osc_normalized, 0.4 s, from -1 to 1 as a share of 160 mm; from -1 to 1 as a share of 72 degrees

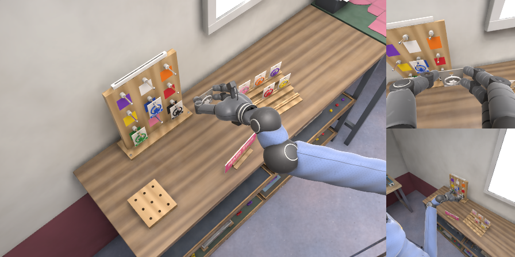R 738 -228 245, 86 -22 -46, -33 -93 -17, 50, tips 0 -37 177, 15 37 178, -15 34 178. Base. Camera 340 300 1069, 37 -41 -83, -79 -61 -5

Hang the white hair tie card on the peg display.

[0.355, 0.481, 0.236, 0.000, -0.002, 0.025, 0.54, 0.000, 0.000, 0.000, 0.000, 0.000, 0.000, 0.000, 0.000, 0.000, 0.000, 0.000, 0.000]
